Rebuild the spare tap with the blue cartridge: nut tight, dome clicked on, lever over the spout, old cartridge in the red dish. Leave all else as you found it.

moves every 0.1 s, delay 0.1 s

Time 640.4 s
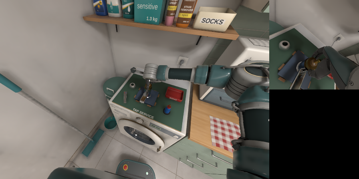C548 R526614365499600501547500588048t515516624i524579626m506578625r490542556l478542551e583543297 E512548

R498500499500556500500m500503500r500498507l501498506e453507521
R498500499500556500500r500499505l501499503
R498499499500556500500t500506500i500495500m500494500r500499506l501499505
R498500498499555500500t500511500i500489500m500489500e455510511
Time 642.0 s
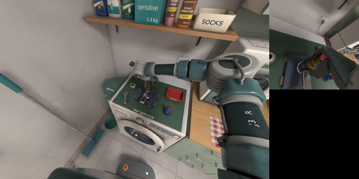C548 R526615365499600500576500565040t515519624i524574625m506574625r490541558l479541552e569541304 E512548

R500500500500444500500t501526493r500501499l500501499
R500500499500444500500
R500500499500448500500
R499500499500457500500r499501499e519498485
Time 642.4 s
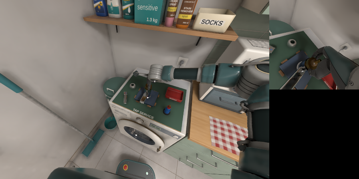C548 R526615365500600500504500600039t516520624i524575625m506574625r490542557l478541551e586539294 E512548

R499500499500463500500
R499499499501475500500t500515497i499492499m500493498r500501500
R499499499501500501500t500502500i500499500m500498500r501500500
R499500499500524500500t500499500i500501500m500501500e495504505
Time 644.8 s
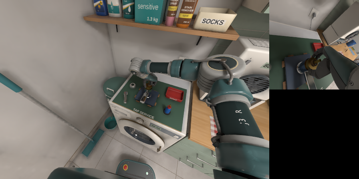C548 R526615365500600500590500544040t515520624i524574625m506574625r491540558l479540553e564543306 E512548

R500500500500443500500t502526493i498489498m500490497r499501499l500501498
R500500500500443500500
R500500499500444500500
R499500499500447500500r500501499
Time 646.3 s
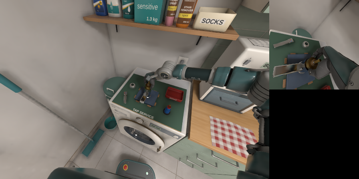C548 R526614365499600500454500589039t515520624i524575625m506574625r490543556l478541551e594541289 E512548

R498499499500512500500t500517496i499492498m500492498
R498500498500527500500t500504500i500498500m500498500
R498500499500540499500t501499500i500501500m500501500e488509511
R498500499500550499500t501499500i500501500m500501500
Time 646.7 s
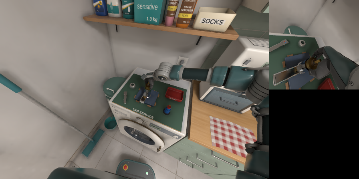C548 R526614365500600500479500598042t514519624i525576625m506576625r490543556l478541551e593540290 E512548

R499500500501555500500t501498500i500502500m500501500
R498499500501556500500t501498500i500502500m500502500
R498499500500556500500t501493500i500506500m500506500r500499502l500499501
R498500499500556500500t501492500i499504500m500505500r500497503l500498505
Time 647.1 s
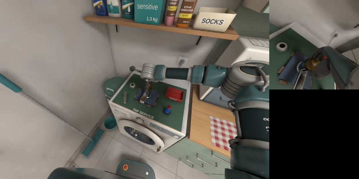C548 R526614365499600501556500583047t514516624i525579625m506578625r490543556l478541551e581544298 E512548

R499500498500556499500t501495500r500499505e451506520
R499499498500556499500t500505500i499496500m500497500r500499508l501499507
R498499498499556500500t500509500i500491500m500491500
R498501498499556501500t500503500i500499500m500499500e457513509
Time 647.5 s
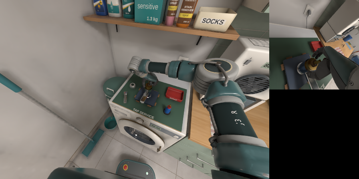C548 R526614365500600501599500513051t515514624i523579625m506580625r490541564l479539558e563547306 E512548

R498500499500555500500t501510499i500496500m500496499r499500500l500500499
R498499499500549500500t501520497i499491499m500492498r500500497l500500497e462513505
R499500498500519500500t502526494i499487498m500487497l501500497
R500500499500486499500t502523494i499487497r500500497l501501497
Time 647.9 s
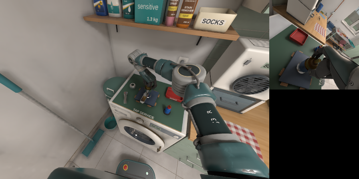C548 R526615365499600500582501443041t515521624i524576625m506576625r490540563l478539557e546553309 E512548

R501499498500462500500t502524494i498485497m500487497r500500497e527495497
R501499499500450500500l500501498
R501499500500445500500r500501497l500500498
R500499500500444500500t502525493l500501498
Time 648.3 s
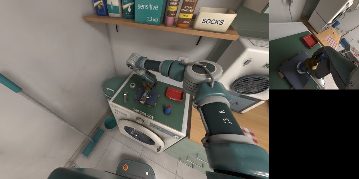C548 R526614365500600500600500499040t515520624i523575625m506575625r490540560l479540554e555550308 E512548

R500500500500445500500
R500500500500445500500r500501498l500501498
R499500500500445500500
R499500500500445500500
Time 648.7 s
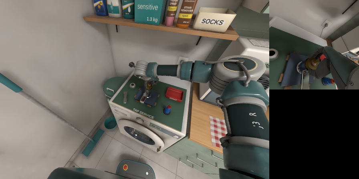C548 R526614365499600500568500573040t515520624i523575625m506574625r490542557l478541552e573543303 E512548

R498500499500445500500t502526493r499501499l500501499
R498500499500446500500
R498500499500452500500
R498500498500459500500
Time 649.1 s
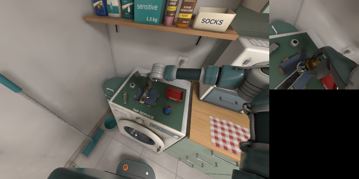C548 R525614365500600500494500600040t515520624i523575625m506574625r490543556l478542551e589541293 E512548

R498500498500467500500t501519496i500490499m500491498
R498500499501491501500t500507499i500496499m500497499
R498500498500518501500t500499500i500501500m500501500
R497500498500538500500t501499500m500501500e488510511
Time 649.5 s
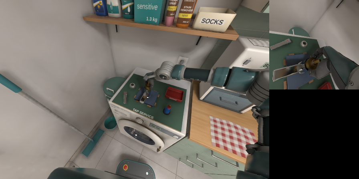C548 R525614365499600501466499594041t514519624i524576625m506576625r489543556l478542551e594542289 E512548

R497500500500550500500t501498500i499501500m500501500
R499500500500556500500t501498500i499502500m500501500
R500499500501557499500t500493500i500506500m500504500r500499501l500499501
R499499500501557499500t500493500m500506500r500498504l501498504
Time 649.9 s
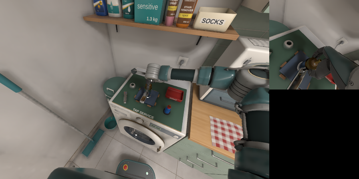C548 R525614365499600500538500593047t515517624i523579625m506578626r489543556l478542551e586544296 E512548

R499499500500557499500t500495500i501502500m500504500r500499503l500499503e453503522
R499499499500556499500m500501500r500499507l501498505
R499498499500556499500t500504500i500497500m500497500r500499507l501498506
R499499498500557500500t500506500i500492500m500491500l501499505e455512513
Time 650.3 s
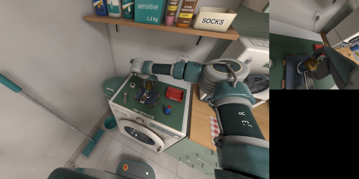C548 R526614365499600501594500535056t515511624i524582625m506583626r490540563l478539556e568546305 E512548

R498500499500556500500t500506500i500490500m501489500e455508509
R497499499500555500500t500507499i500497499m500497499r501500500l500501500
R498499498500549500500t501516498i499495499m500495498r500500497l500500498
R498500498500520500500t502524495i499490498m499490496r500500497l501500497
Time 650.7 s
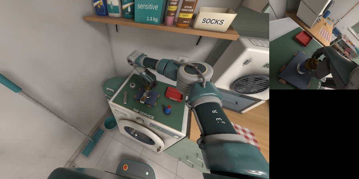C548 R525614365499600501589501454043t515518624i524576625m506576625r490540566l479539559e550551309 E512548

R499500498500486499500t502523495i498487498m500489497r500500497
R500499498500462499500t502523494i498484497m500486496r500500497l501501497e524491497
R501499499500449500500r500500497
R500499499500445500500t500524494m500488497r500500497l500500498
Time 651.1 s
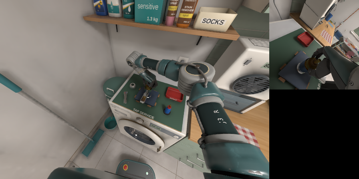C548 R526614365500600501598500478040t516521624i524575625m506575625r490540562l479540556e551551309 E512548

R500499499500445499500r500500497l500500498
R499499500499445499500
R499499499499445499500i499486497r500501498l500501498
R499499499500445500500
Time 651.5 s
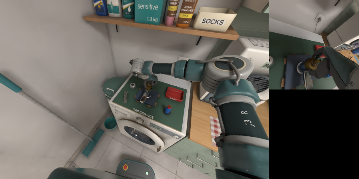C548 R526614365500600500582500558040t515520624i524575625m506574625r490540559l479540553e568543304 E512548

R499498499500445500500
R499498499500445500500r500501499l500501499
R499497499500446500500
R499497499500452500500
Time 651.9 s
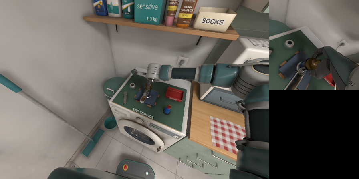C548 R525614365500600500513500599039t515520624i525575625m506575625r490541557l478541552e585540295 E512548

R499497498500459500500r499501499
R498496499500466501500
R498496499500479501500
hold
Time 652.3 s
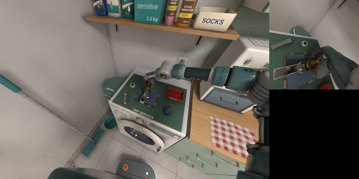C548 R525613364500600500457500590039t515520624i525575625m506575625r490542556l478542551e594541289 E512548

hold
hold
hold
hold
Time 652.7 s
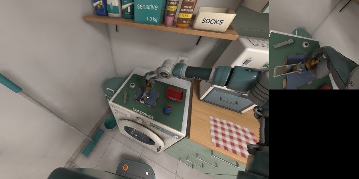C548 R525613365500600500454500589039t514520624i525575625m506575625r490542556l478542551e594541289 E512548

R499500499
R499501499
Rt503524493i497486497r500501499
hold
hold
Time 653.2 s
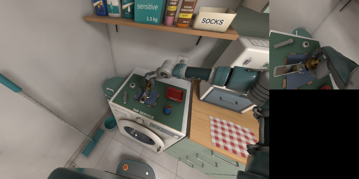C548 R525613365500600500454500589039t514520624i524575625m506575625r490542556l478542551e594541289 E512548

R499490499
R499481499
R498477499
R498478499
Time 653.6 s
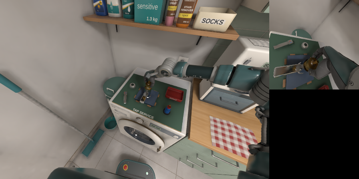C548 R525609365500600500454500589040t515520624i524575625m506575625r490543556l478542551e595540288 E512548

R499477500
R499477499
R500479493
R501482485500502500500
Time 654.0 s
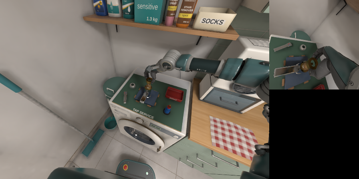C548 R525600365500600500454500589040t515520624i524575625m506575625r490543556l478542551e595536287 E512548

R504490474500504500500
R506502465500505500500
R506519464500505500500
R505533467500506500500e512509489
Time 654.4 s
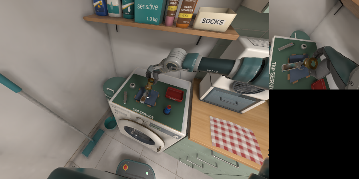C548 R527596355500600500459500591040t515520624i524575625m506575625r490543556l478542551e601533280 E512548

R504541470499506500500e510516493
R503541472499505500500e509522495
R504542472500505500500e510526494
R504542472500506500500
